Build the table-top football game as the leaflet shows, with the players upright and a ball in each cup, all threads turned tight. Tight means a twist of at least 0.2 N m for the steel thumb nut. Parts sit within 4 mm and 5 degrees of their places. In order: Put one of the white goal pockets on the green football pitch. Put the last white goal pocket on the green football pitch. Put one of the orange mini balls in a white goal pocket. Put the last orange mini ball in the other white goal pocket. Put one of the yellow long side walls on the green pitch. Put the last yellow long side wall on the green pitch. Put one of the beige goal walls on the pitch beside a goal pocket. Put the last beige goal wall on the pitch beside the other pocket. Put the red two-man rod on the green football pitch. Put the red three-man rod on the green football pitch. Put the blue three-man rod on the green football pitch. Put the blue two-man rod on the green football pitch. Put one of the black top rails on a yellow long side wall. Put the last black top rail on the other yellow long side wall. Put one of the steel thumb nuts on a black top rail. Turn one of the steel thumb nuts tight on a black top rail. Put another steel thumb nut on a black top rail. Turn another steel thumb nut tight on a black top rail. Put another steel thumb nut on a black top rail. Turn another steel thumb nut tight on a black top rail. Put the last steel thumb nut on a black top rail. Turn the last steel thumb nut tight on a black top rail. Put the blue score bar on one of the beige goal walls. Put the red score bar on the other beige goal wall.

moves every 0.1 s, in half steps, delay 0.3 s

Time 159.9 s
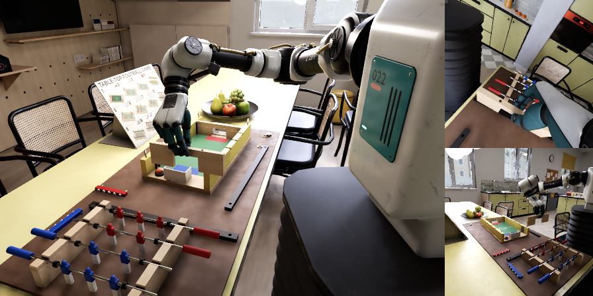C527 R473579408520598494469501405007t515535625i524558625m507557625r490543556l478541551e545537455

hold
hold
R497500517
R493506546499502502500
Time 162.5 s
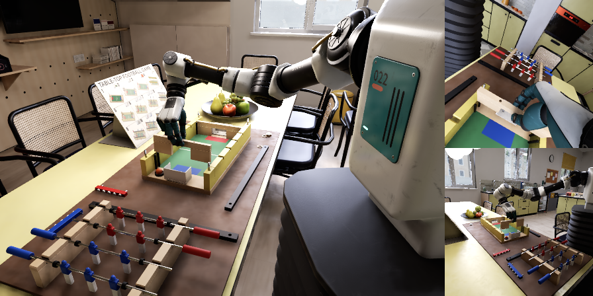C527 R465595456518598491466497406007t515535625i523558626m507557625r490543556l478541551e530549446

R499502497510500494500
hold
hold
hold
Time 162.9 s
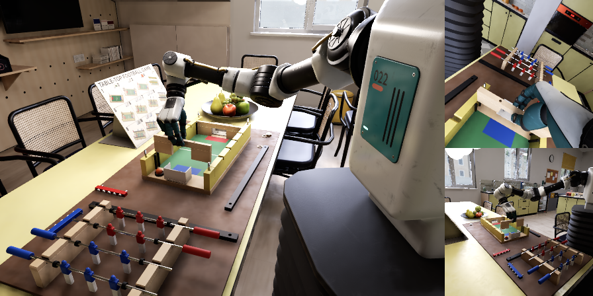C527 R465596457519598493466500406007t515535625i523558626m507557625r490543556l478541551e530549446

R504496497
hold
hold
R504496497
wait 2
R502496497
hold
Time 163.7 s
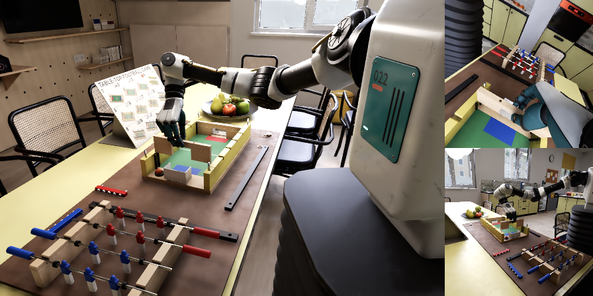C527 R465596457520598495466502406007t515535625i523558626m507557625r490543556l478541551e529550445

hold
R502496497501498498500
hold
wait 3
R504500497
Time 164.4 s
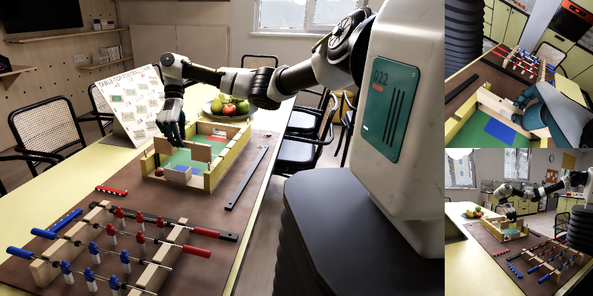C527 R465596456521598495467502406007t515535625i523558626m507557625r490543556l478541551e529550445

R504504497
R502506497
R502506497
R502504497
R504504497
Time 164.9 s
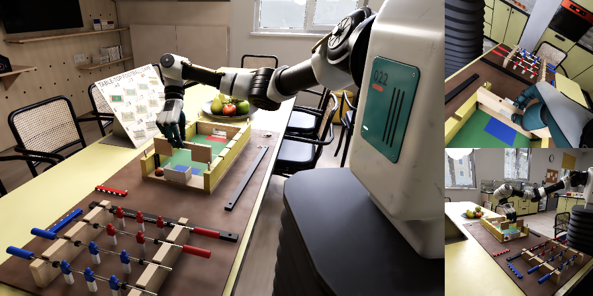C527 R465597457521598495467503406007t515535625i523558626m507557625r490543556l478541551e529550444

R503502499
hold
hold
Rt501513496i500497498m499493496
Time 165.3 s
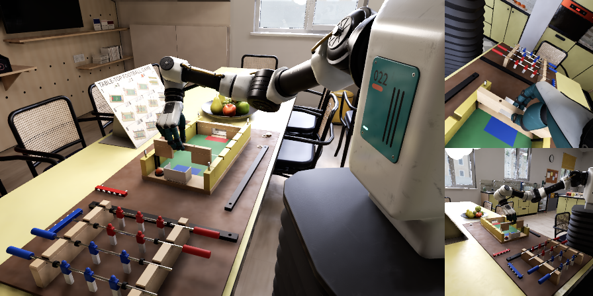C527 R465599456521598495467503406007t515535625i523558626m507557625r490543556l478541551e528551444

hold
R504502497
R504516497
R502528497
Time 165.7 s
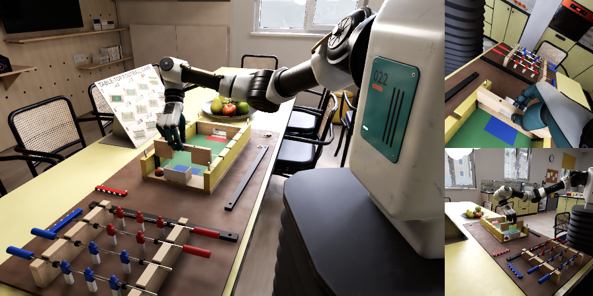C527 R465599457521598495467503406007t515535625i524559625m507557625r490543556l478541551e528551444

R502534497
R502534497
R504534497
R504528497
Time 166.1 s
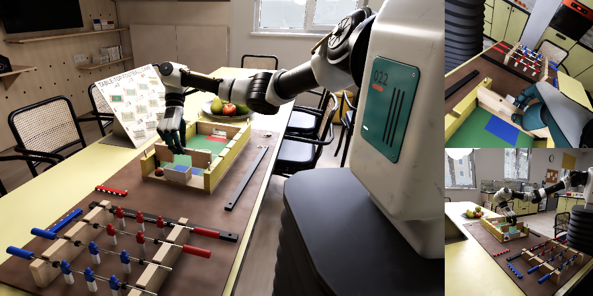C527 R465604457521598495467503406007t515536625i524559625m507558625r490543556l478541551e527553443

R504520497
R505510496
hold
hold
